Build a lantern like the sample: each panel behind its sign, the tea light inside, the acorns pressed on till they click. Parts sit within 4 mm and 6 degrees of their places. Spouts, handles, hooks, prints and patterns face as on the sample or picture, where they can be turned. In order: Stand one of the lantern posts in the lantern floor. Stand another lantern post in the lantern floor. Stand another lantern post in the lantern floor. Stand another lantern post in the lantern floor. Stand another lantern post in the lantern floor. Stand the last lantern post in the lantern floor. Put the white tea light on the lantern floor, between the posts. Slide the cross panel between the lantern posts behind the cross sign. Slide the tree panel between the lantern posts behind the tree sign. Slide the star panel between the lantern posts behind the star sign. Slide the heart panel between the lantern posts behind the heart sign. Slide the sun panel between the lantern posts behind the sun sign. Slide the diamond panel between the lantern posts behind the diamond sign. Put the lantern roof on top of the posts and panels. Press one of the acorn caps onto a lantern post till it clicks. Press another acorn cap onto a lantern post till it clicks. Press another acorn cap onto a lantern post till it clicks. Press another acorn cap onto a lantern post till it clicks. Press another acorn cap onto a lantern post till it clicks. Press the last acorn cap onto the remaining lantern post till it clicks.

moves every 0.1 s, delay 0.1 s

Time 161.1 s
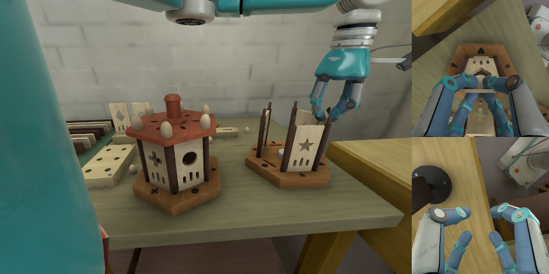C525 R607504220500600500443500582039t500474623i526500623m500526623r474500623e607459144 L565525332499600502527502404016t500515622i515500622m500486623r486500623e489467339 E552524

L470472510499508500500t500505500i506500500m500493500r493500500
L457484517499510500500m500498500
L450493519500511500500t500500501
L449498519500511500500t500500501
L450499519500511500500
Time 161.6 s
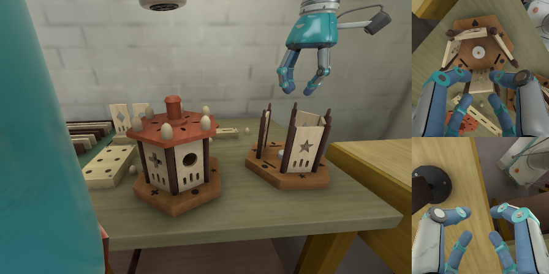C525 R607504220500600500443500582039t500474623i526500623m500526623r474500623e607459144 L548513339499600503512503401036t500525623i524500623m500475623r475500623e472461346 E552524

L450500519499511500500
L450501519499511500500e469499503
L450501519500511501500
L450500519500512501500
L450500519500512500500
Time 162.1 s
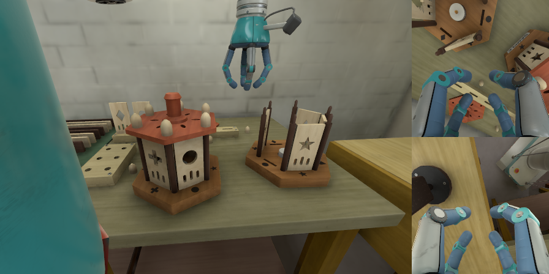C525 R607503220500600499443501582039t500474623i526500623m500526623r474500623e607458144 L522511350500600502490502400036t500525623i524500623m500475623r475500623e444457350 E552524

L450501519500511500500
L450501520500511500500
L450501520500511500500
L450501519499511500500
L450501519499512500500
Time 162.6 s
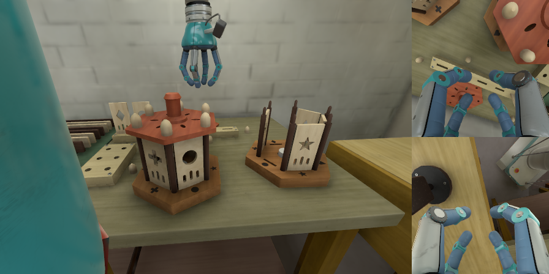C525 R607503220500600500443500582039t500474623i526500623m500526623r474500623e607458145 L495511362500600502469502405036t500525623i524500623m500475623r475500623e418453344 E552524

L450501520500512500500
L450501520500512500500
L450501519500512501500
L450503520500511501500
L450506520500511500500
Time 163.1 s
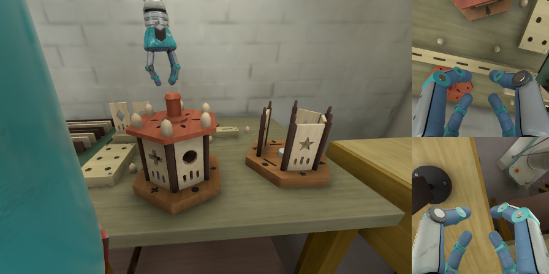C524 R607503220500600500443500582039t500474623i526500623m500526623r474500623e607458145 L469511373500600501449501414036t500525623i524500623m500475623r475500623e401447332 E552524

L452510518500512500500
L458515516500511500500
L473519510500508500500
L487520504
L496514501500502500500
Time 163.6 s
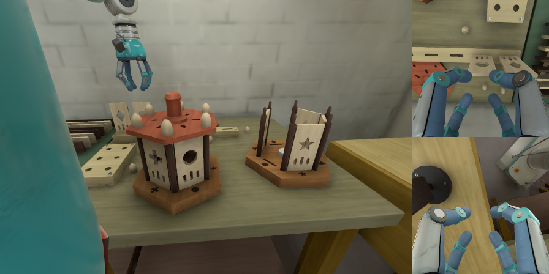C524 R607503220500600500443500582039t500474623i526500623m500526623r474500623e607458145 L447517383501600501434501425036t500525623i524500623m500475623r475500623e396443325 E552524

L498506500
hold
hold
hold
hold
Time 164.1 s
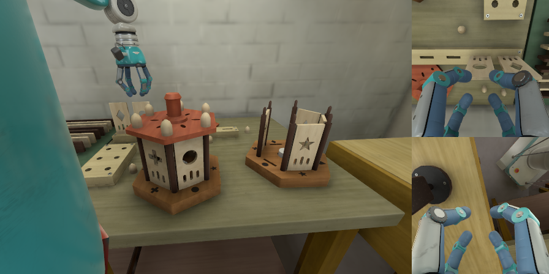C524 R607503220500600500443500582039t500474623i526500623m500526623r474500623e607458145 L446520383501600501433501426036t500525623i525500623m500475623r475500623e396443326 E552524

hold
L498502500
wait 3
L498511500t500495500i496500501m500504501r504500501
L498521501
L498522501t500494500i496500500m500505500r505500500
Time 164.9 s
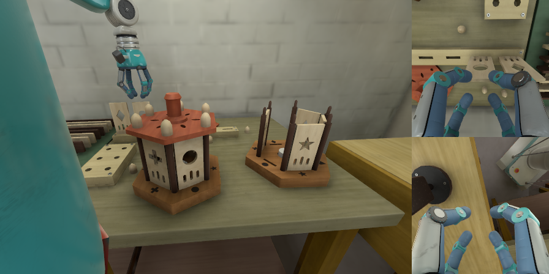C524 R607503220500600500443500582039t500474623i526500623m500526623r474500623e607458145 L446523383501600501433501426033t500523623i523500623m500476623r476500623e397444326 E552524

L499518501500499500500t500494500i494500500m500506500r506500500
L498511500t500495500i494500500m500506500r506500500
Lt500495500i495500500m500506500r506500500
Lt500495500i494500500m500506500r506500500
Lt500495500i494500500m500506500r506500500
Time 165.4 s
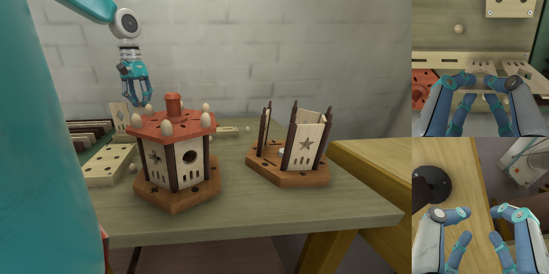C524 R607503220500600500443500582039t500474623i526500623m500526623r474500623e607458145 L446529383501600500434501425017t500514623i516500623m500484624r484500624e398446328 E552524

Lt500494500i494500500m500506500r506500500
Li494500499m500507499r507500499
Lt500495497i493500496m500508496r508500496
Lt500487491i481500488m500520487r520500487
Lt500479484i471500477m500530476r530500476
